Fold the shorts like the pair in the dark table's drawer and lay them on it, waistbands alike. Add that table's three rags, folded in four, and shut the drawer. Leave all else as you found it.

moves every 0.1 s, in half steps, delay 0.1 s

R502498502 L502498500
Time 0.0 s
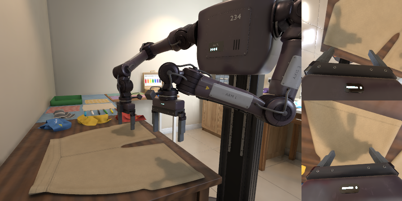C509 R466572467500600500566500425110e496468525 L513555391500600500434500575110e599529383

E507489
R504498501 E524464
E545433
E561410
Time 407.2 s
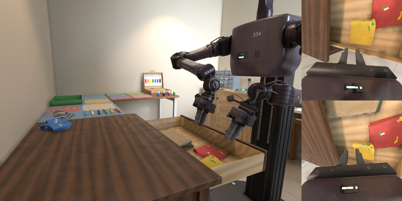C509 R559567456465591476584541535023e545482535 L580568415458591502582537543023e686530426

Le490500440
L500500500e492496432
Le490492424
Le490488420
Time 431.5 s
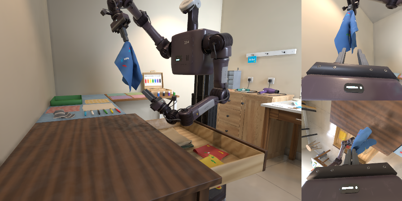C509 R466458486534591476426542552002e483404574 L488525489429433522530500596036e602534501

R504490498500486500500 L499496512501500508500
R504494501 L500498507
L500498503
hold
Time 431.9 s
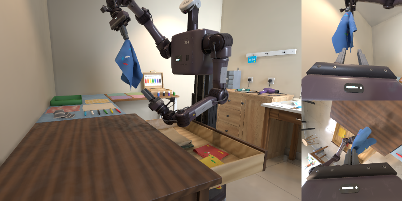C509 R466457486536591478423542548002e485403571 L488525490431431521530500596036e600534499

hold
hold
hold
hold
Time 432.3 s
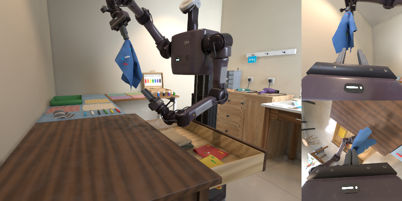C509 R466457486536591478423542549002e485403571 L488525490431431521530500596036e600534500

hold
hold
hold
hold
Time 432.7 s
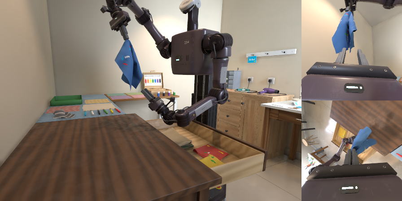C509 R466457486536591478423542549002e485403571 L488525490431431521530500596036e600534500

hold
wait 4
L496498502500502503500
L488498504
L480498503502502504500
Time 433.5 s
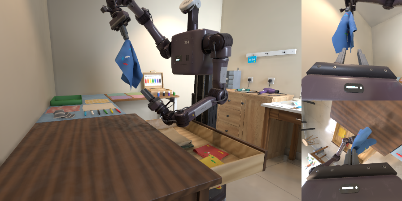C509 R466457486536591478423542549002e485403571 L487524490432430522530500595036e599534498

L479498505503504507497
L479498505501506508500
L479498505501506508500
L481496506503504507500
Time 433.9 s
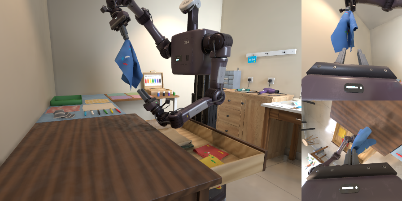C509 R466457486536591478423542549002e485403571 L481525491437426523534500594033e591534492

L484492506
L485488507
L485484507
L489482505
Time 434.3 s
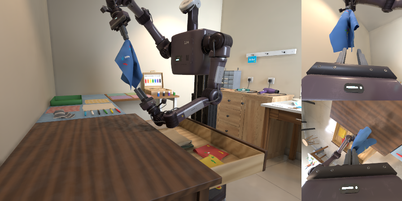C509 R466457486536591478423542549002e485403571 L478522492438425523535500594033e587534492

L492480504
L495482504
L498486503
hold
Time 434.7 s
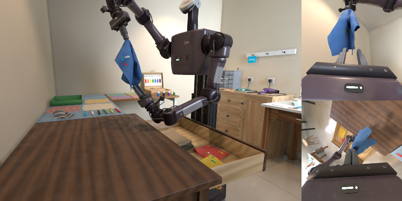C509 R466457486536591478423542549002e485403571 L476519493438425523535500594033e587534494

hold
hold
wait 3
L504498501
hold
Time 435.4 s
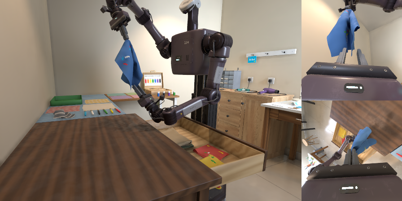C509 R466457486536591478423542549002e485403571 L476519493438425523535500594033e587534495

hold
hold
hold
L502498501500500500487
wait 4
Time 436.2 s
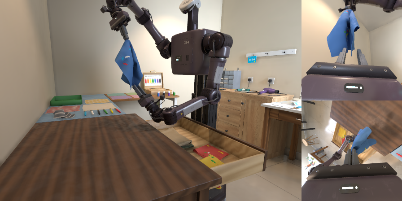C509 R466457486536591478423542549002e485403571 L476519493438425523535500594024e587534495

hold
L502498501500500500489
hold
hold
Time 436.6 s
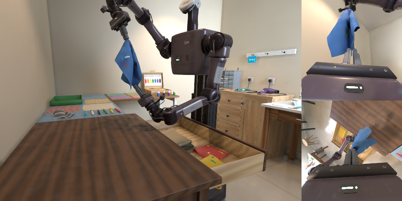C509 R466457486536591478423542549002e485403571 L476519493438425523535500594008e587534495

L503500500500500500492
hold
hold
hold
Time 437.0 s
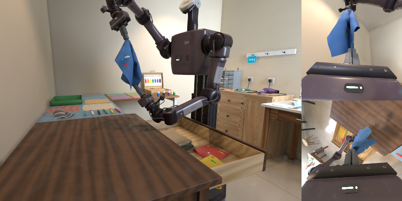C509 R466457486536591478423542549002e485403571 L476519493438425523535500594002e587534495

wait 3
R501504506499500502500 L503494500498502496500
R499508509496498502500 L502492497492502490500
R496514512495498504500 L501490496490504483500
R495518514494500505500 L503488492486504478500
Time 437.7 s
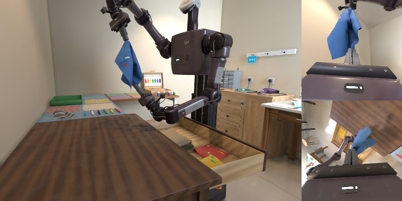C509 R465460488534591475422542547002e483404575 L476517492432433528537502593002e590534497

R496520517493500507500 L502486490484504474500
R495522518493498507500e473522532 L501486488485506472500e519502511
R495524518493498507500 L502486490485506472500e514502505
R493526517494500505500 L504486488485504472500
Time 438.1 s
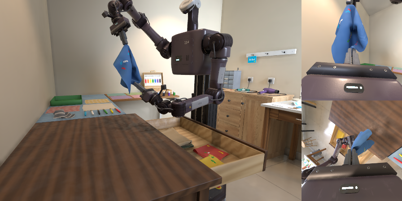C509 R464464491530591471420540544002e477408583 L476515490422450537541504591002e596535500

R493526517492500504500 L502486487483504471500
R495526518493498507500 L502486487482506473500
R495526518493498507500 L504486488482506473500
R495526518493500507500 L504486488484506474500
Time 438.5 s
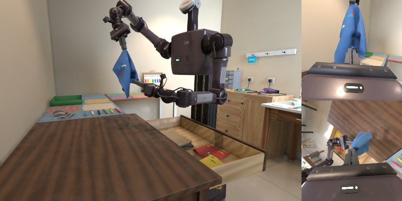C509 R461471495525590465418539541002e474412592 L476512486414476546546507589002e598535495

R493526520493500507500 L504486488485506472500
R493528520493498507500 L504486488483506471500
R492528519491498506500 L504486488483506471500
R492528519491498506500 L505486489482506473500
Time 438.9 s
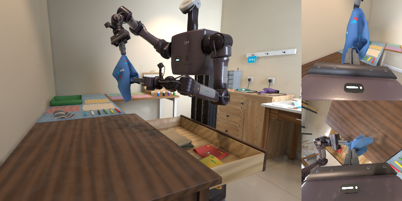C509 R459477499522589460416538539002e471417600 L476509484414498551550507586002e597534484

R493530520491498509500 L505486489482506473500
R496530519491498509500 L504486488483506471500e470476421
R495530521490500508500 L505484486485506472500e473466406
R493532520490500508500 L505486486485506472500e474456398
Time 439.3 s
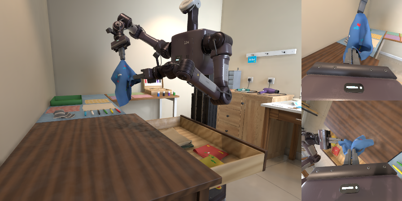C509 R457485504516587453413535535002e470423609 L477506481419526553556506583002e591529467

R495532521491498509500 L505486486483506471500e468446399
R495530521491498509500 L505484486483506471500e462436408
R495532521490498508500 L505484486483506471500e459428415
R495534521491498506500 L505484486484506474500e458422424
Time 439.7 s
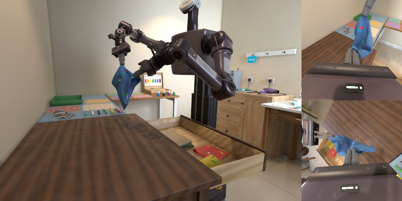C509 R456492507512585448411532532002e470429617 L477503478428547551560504580002e584515446

R495532521493500507500 L505484486484506474500e462416429
R497528518493500507500e499536526 L506484487486506475500e470410435
R497522515494500505500 L505486489489504480500e478420451
R499516512495500504500 L505490493492502487500e486440468
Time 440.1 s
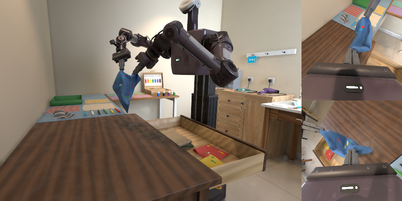C509 R454498511508582443409530530002e470436624 L478500475440564548563501578002e578497433

R501508506498498503500 L505494496e491468484
L504496498e495490497
R503498500 L503498500500500500500e497498500
hold
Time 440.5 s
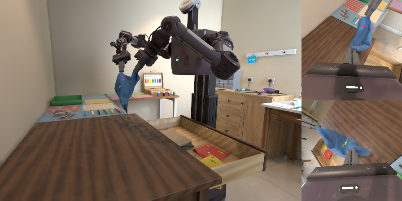C509 R454500512508582443409529529002e471437625 L478500474442567547563500578002e577493430

hold
hold
hold
R503498502500500500510 L503496500497504498500e492484494
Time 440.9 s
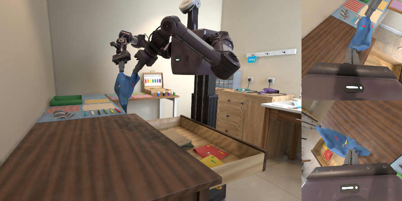C509 R454500512508582443409529529002e471437625 L478500474442567546563500578002e577493430

R503498502500500500514 L501494498492508497500e486466488
R500498503 L501492498486510495500e483450483
R499498504500500500527 L502490497483512493500e481438482
R501496506 L502488494480514493500e477426484
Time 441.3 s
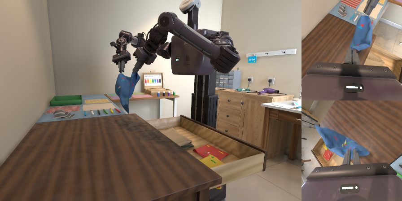C509 R454499513508582443409529529028e471438625 L477498473450575543570506571002e575483427

R503496507499500502514 L502488494479516492500e478422487
R503498507 L502490494477516491500e473422493
R500500507496500502500 L501490496477516491500e474422499
R499500504493500507500 L501490496479516492500e474424502
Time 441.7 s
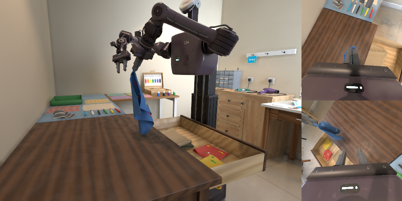C509 R453499514507581442409529529035e472439627 L477496472459584536578512562002e570465425

R501502506489498509500 L501490496479516492500e476426510
R503504507489498509500 L501490496477516491500e474430513
R500508507489498509500 L501490496477516491500e472432519
R500510507489498509500e506534519 L502490494479516492500e477436523
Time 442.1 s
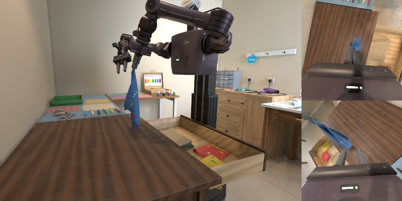C509 R453501515502576435406524525035e474444633 L477495471468591526585516550002e565449428

R501512506489500509500e508534520 L502490494479516492500e477436526
R503516507489500509500e511528520 L502490494477516491500e477438530
R503518507490498510500e513524519 L502490494476516493500e477440533
R504522508490498510500 L502490494479516492500e478446536
